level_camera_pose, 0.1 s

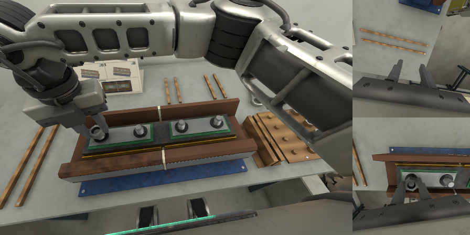R -195 278 174, 0 100 0, 92 0 38, 30. L -472 210 123, 0 100 -1, 14 -1 -99, 44. Base. Head -8 53. Camera 441, 0 79 61, 100 0 0
R451569293500600500592500538030 L382553281500600499514499401044 B500500500 E500500

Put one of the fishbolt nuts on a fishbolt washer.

R451570293500600500592500538042
